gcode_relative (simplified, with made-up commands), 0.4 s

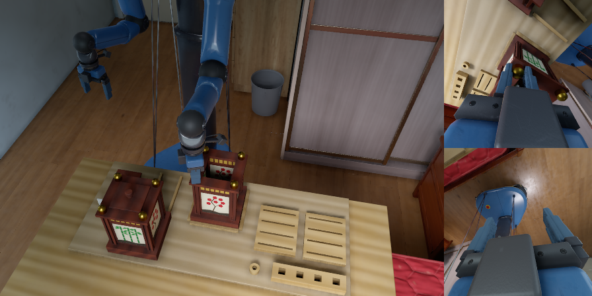R 310 -226 973, 1 0 -100, 0 -100 0, 94. L 563 335 1002, 0 0 -100, -83 -55 0, 24. Base. Camera 1236 724 1940, -63 -28 -72, -40 92 0

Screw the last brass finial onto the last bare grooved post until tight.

T2 G91 G1 X0.8 Y-0.2 Z0.4 A0.1 B0.0 C-51.1 S0.1
